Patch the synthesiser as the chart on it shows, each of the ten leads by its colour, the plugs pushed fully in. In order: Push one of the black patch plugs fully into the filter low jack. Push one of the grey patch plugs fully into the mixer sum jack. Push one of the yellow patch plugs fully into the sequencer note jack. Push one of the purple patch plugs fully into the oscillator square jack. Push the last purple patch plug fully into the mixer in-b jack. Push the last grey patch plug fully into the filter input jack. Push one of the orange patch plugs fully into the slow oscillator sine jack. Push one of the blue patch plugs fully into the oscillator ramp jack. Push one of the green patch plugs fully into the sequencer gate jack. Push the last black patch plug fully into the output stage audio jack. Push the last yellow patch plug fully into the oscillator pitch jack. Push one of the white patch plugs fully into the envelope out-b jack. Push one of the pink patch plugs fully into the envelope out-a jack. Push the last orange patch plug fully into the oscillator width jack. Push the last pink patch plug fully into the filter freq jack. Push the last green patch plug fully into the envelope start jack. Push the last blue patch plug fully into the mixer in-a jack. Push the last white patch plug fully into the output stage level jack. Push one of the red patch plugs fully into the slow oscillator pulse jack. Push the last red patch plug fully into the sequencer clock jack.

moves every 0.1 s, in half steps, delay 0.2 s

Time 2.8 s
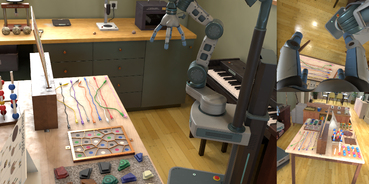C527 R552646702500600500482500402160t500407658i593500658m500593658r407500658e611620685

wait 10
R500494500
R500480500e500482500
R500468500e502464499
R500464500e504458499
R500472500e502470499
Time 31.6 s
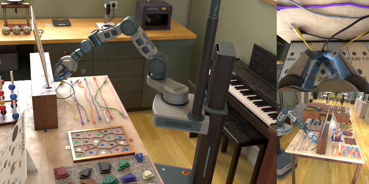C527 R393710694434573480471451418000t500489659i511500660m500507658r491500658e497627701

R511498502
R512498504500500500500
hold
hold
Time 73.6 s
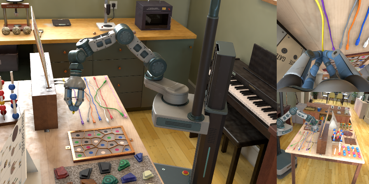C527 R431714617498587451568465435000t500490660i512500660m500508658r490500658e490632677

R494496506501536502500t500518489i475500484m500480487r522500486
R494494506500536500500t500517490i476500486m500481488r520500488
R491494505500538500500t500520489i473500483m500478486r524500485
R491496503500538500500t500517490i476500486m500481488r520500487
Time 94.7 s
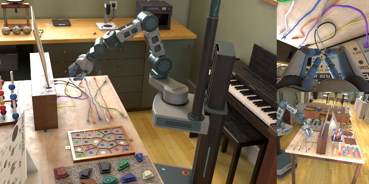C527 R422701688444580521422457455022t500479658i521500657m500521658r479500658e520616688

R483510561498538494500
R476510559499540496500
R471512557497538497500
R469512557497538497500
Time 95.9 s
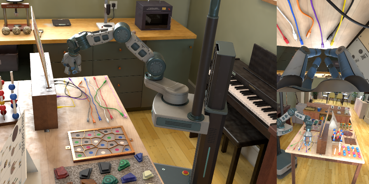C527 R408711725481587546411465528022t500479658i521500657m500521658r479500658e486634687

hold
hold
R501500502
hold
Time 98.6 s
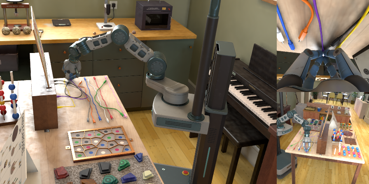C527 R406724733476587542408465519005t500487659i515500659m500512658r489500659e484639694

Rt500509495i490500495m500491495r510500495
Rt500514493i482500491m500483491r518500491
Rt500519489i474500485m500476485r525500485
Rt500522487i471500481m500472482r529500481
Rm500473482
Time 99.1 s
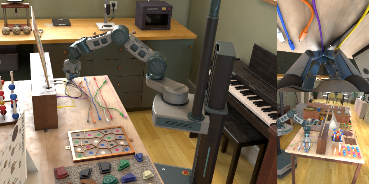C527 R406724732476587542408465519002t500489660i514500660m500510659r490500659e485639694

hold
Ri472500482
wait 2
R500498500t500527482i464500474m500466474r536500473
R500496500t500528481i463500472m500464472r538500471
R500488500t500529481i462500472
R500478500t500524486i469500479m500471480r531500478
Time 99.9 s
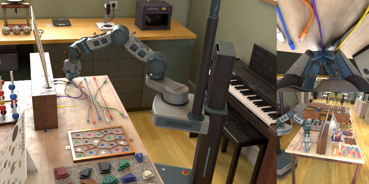C527 R406724732476587542408466519000t500490659i512500659m500508658r491500659e485639694

R508462497500494500500t500518490i477500486m500479487r523500486
R518450496500486500500t500516491i479500488m500481489r521500488e539470510
R534448494500476500500
R544454493500466500500t500518490i478500487m500479487r523500486
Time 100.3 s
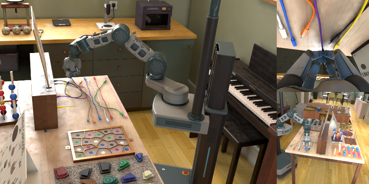C527 R406720732475587542408466517000t500490660i512500659m500509658r491500659e486636694

R544462487500462500500t500520488i474500484m500475484r526500483
R539466484499462498500t500522487i471500481m500472481r530500480
R531472481497462499500t500525485i468500478m500469478r533500477
R528474477497462499500t500527483i465500475m500467475r535500474
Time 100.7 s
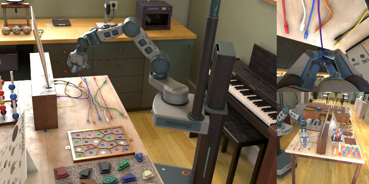C527 R414710730466587536406465496000t500490660i512500659m500509659r491500659e501627697

R522474473500462500500t500529481i462500471m500464472r538500470
R517474471500462500500
R515476469499462498500
R515476469499462498500
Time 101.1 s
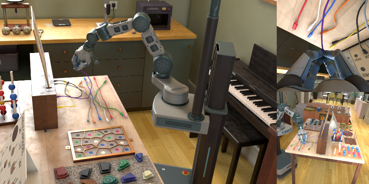C527 R420704725458587525411465470000t500490659i512500659m500508658r491500659e514621701

R512476466498462501500
R510476467498462501500
R506478464500462500500
R501476460500462500500t500524485i469500479m500471479r531500478
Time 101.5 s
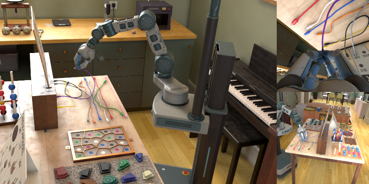C527 R423699718453587512423466447000t500490659i512500659m500508658r491500659e521618703

R491476450499460498500t500521488i473500483m500475483r527500482
R480478441499462498500t500518490i478500486m500480487r523500486
R462484428498466501500t500516491i479500488m500481489r521500488
R445488420498472501500
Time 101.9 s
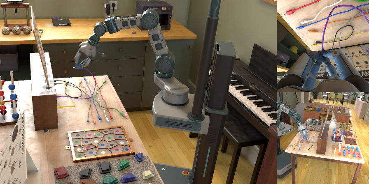C527 R423694709451587499441466427000t500490660i512500659m500508658r491500659e524617703

R427500424500480500500r521500487
R420514435500486500500e421536479
R431522454t500518490i477500487m500479487r524500486
R447520476t500520489i474500484m500475484r527500483
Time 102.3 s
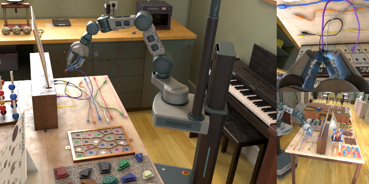C527 R412691693453587488457466416000t500490660i513500659m500509659r490500660e513620700

R465512491t500523487i470500481m500472481r530500480
R479504495t500523486i470500480r530500479
R491500499
Rt500520488i473500483m500475484r527500482
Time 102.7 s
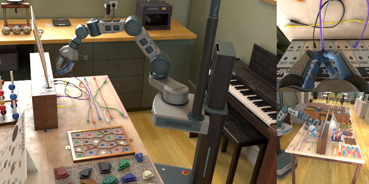C527 R400695686454588487460466415000t500490660i513500659m500508658r491500659e501626697

R500500500t500516491i479500488m500481488r521500487
hold
R500500500500502500500
R498500501499512498500
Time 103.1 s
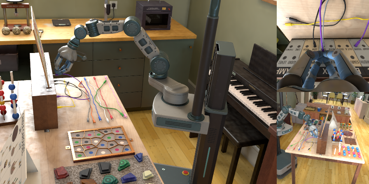C527 R399695685453587487460466415000t500490660i513500659m500509659r490500659e500627697

R493500498501520497500
R490498497501516497500
R490498495t500518490i477500487m500479487r523500486
R491500499i477500486r524500485
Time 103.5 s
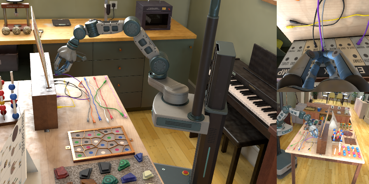C527 R398695685453588491452466419000t500490660i513500659m500509658r490500659e500626695

R493500498i476500485m500478486
R495500498t500519489r525500484
hold
Rt500516491i479500488m500481488r521500487
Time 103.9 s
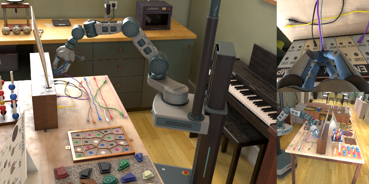C527 R396695685453588492451466420000t500490660i513500659m500509658r490500659e498627694

hold
hold
Rt500518490i477500486m500479487r524500485
R498500501t500519489i475500485m500477486r526500484
Ri475500484m500477485
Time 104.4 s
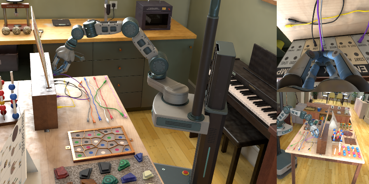C527 R396695685453588492451466420000t500490660i513500659m500509658r490500659e498627694

R497500499
hold
R497500499501500502500
R496500499499500504500
R495500498499500509500
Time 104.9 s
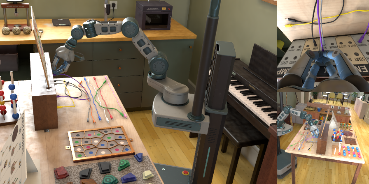C527 R396695685453588492451466420000t500490660i513500659m500508658r490500659e497627694

R497500497496500520500
R497500499494500532500
R497500499492500539500
R497502497494500538500t500521487i472500482m500475483r528500481
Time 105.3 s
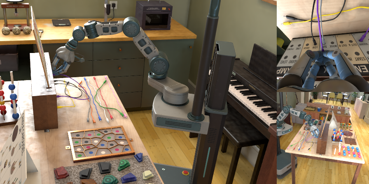C527 R395696684447584491453462420000t500490660i513500659m500508658r490500659e500626694

R492500496496500525500t500524485i468500478m500471479r532500477
R490500495t500527482i464500474m500467475r536500473
R487498494499500498500t500529480i460500470m500464471r539500469
R485498493502500493500t500532477i457500466m500461467r542500465
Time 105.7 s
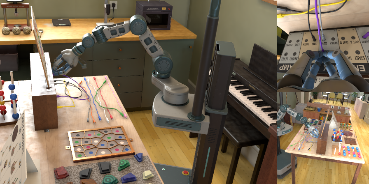C527 R395695684429569488464449422000t500490660i513500659m500508658r491500659e508624697

R485498493501498496500t500534475i454500461m500458463r545500460
hold
hold
R493500498i455500462m500459464r545500461
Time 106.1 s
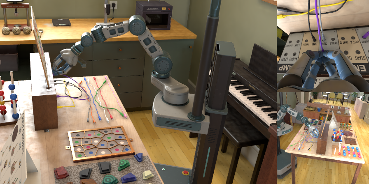C527 R394695684432573489461452421000t500490660i513500659m500507658r491500659e506625696

R498500501t500524482i465500473m500470475r534500473
R500500500t500504494i488500490m500493492r510500490
R502500499t500491498i506500498m500511500r491500498
R507498502t500489499i508500499m500513501r489500499
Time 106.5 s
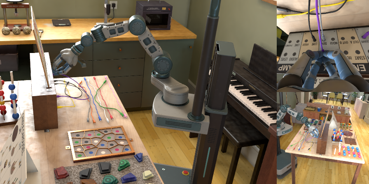C527 R394695684432572488462451421000t500490659i513500659m500507658r491500659e507624697

R515498506t500489500i509500500
R525492510t500494501i505500501
R537484510t500499500m500502500
R561472506499494498500t500502500
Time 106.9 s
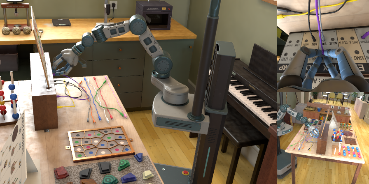C527 R396695684431572488463451421020t500479657i520500657m500519657r481500657e508624697

R578466494501484496500i499500500
R574478474502474495500
R558494454502466495500
R546506444502462493500
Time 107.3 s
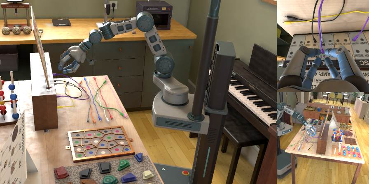C527 R408690685433572484466451420022t500479657i521500658m500521658r479500657e519619700

R543506441502460493500
R541508441502460493500
R539508442502460493500
R539508442504462494500
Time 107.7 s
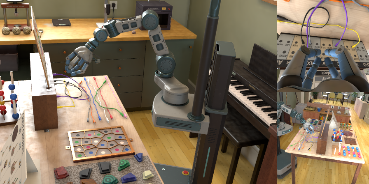C527 R419690674441575469487454412022t500479657i521500658m500521658r479500657e524617701

R539508442504462494500
R540508439504462494500
R537510441504462494500
R536512439503462497500
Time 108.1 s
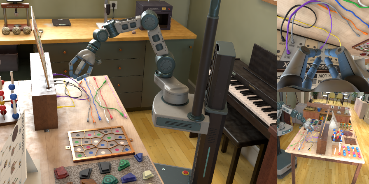C527 R428691661455578457510456411022t500479657i521500658m500521658r479500657e523617700

R534516439503462497500e477512489
R533520438505462496500e471516485
R530522439506462498500
R526526436506460498500
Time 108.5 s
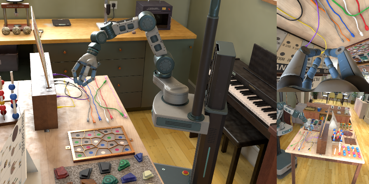C527 R436694648471581449533459415022t500479657i521500658m500521658r479500657e519619698

R526530436506462498500
R524532436506462498500
R524532435506462498500
R523536433506462500500
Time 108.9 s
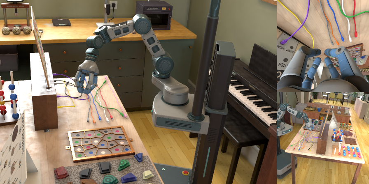C527 R443700635487584447555462426022t500479657i521500658m500521658r479500657e512622692

R523538433506464500500
R520534442504474501500
R512528456502484499500
R507518472500492500500
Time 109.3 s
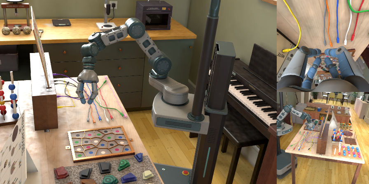C527 R448707620502586449574464443022t500479657i521500658m500521658r479500657e503626684

R504512486
R502506495
hold
R499502498
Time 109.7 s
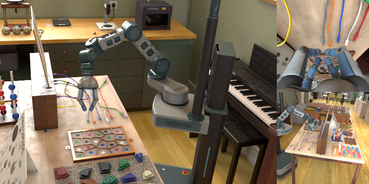C527 R450712613506587450578465448022t500479657i521500658m500521658r479500657e499628679

hold
hold
hold
R499516503500498500500
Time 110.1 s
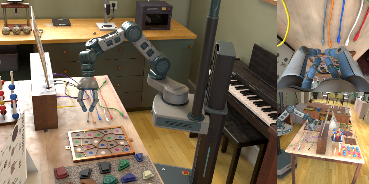C527 R450713613506587450578465448022t500479657i521500658m500521658r479500657e499628679

R499534503503494501500
R499548503503494501500
R501550502503494501500
R499538504
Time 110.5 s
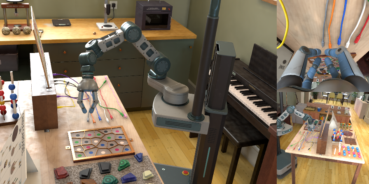C527 R450716613507587451579465449022t500479657i521500658m500521658r479500657e498630678

R498520501
R500508500500500500500
R500504500
R500502500
